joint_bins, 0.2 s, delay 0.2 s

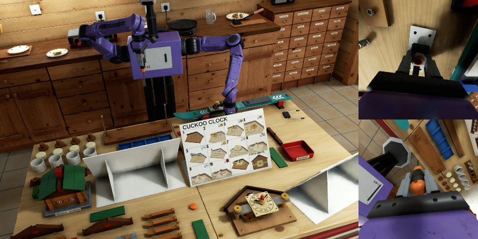R joints 140 29 77 93 90 126 -48, 408 -80 426, -1 0 -100, 93 -38 -1, 33. L joints 116 57 35 94 -58 -67 132, 503 379 22, 0 0 -100, -100 4 0, 35. Torso joints 737. Base. Camera 1928 -30 1078, -82 7 -57, 13 99 -6

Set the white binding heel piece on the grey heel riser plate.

128 128 128 129 128 128 128 1 145 134 126 135 135 112 133 0 128 128 128 128
